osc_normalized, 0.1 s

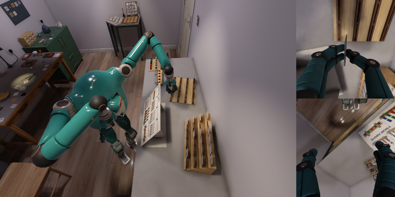R 351 -120 367, 0 0 -100, 0 100 0, 126, tips 0 -75 146, 12 74 147, -12 74 147. L 293 485 129, 14 8 -99, 86 48 16, 0, tips 0 7 145, 12 -7 146, -12 -7 146. Base. Camera 779 -223 1041, -49 43 -76, 73 68 -8

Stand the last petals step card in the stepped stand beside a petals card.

[0.000, 0.000, 0.000, 0.000, 0.000, 0.000, -1.00, 0.000, 0.000, 0.000, 0.000, 0.000, 0.000, 0.000, 0.000, 0.000, 0.126, -0.053, 0.049, 0.000, 0.000, 0.000, 1.00, 0.000, 0.000, 0.000, 0.000, 0.000, 0.000, 0.000, 0.000, 0.000, 0.000, 0.000, 0.000]
